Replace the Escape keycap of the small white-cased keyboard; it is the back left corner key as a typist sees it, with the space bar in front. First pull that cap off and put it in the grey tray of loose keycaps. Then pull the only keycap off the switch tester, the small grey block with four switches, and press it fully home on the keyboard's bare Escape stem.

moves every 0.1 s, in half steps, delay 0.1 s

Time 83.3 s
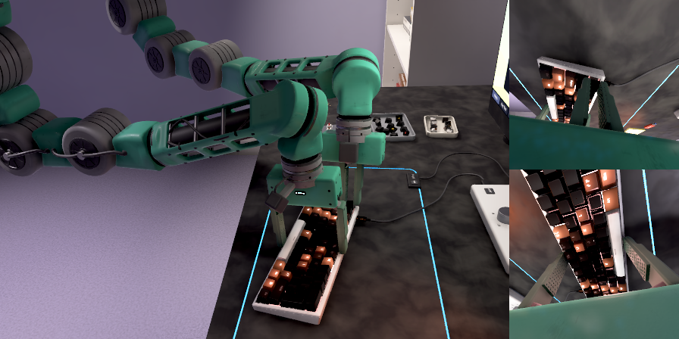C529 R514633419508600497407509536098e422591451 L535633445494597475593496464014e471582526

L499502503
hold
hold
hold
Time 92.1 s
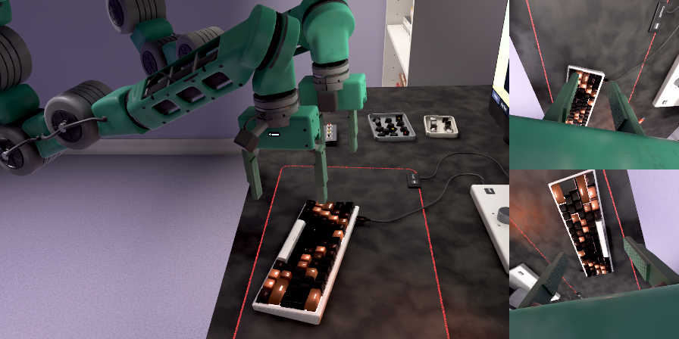C529 R505606416508600497407509536099e418577450 L531609457508600497593491464049e464574526

hold
hold
hold
hold
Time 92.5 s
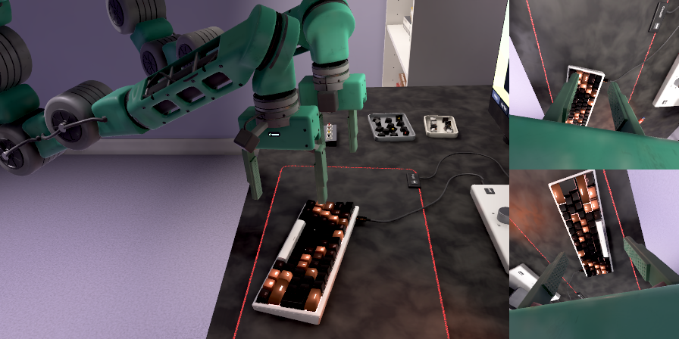C529 R505606416508600497407509536099e418577450 L531609457508600497593491464049e464574526

done
